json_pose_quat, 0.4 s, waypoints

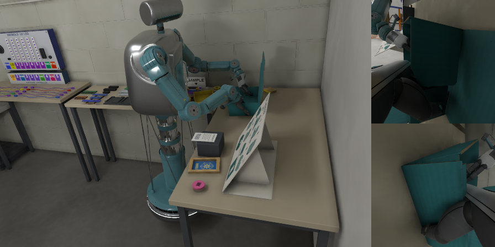R 496 25 18, 61 -12 -79, 0 99 -15, 6, tips 15 33 124, 20 53 122, 5 56 124. L 519 282 32, 64 -13 -75, 17 98 -2, 14, tips 15 -32 124, 21 -61 125, 4 -61 125. Base. Camera 462 -1526 811, -19 86 -47, 98 16 -12
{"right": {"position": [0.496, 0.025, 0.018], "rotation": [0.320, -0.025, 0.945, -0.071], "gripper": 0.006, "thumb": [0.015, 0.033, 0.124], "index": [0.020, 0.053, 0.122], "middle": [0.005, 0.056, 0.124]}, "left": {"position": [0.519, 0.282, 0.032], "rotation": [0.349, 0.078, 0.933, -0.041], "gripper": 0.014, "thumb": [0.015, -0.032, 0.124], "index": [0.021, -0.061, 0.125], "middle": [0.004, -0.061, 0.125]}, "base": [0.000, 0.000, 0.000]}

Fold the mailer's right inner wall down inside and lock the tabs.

{"right": {"position": [0.503, 0.017, 0.000], "rotation": [0.357, -0.026, 0.930, -0.083], "gripper": 0.000, "thumb": [0.016, 0.043, 0.121], "index": [0.021, 0.055, 0.123]}, "left": {"position": [0.521, 0.282, 0.031], "rotation": [0.348, 0.078, 0.934, -0.041], "index": [0.021, -0.061, 0.126]}}
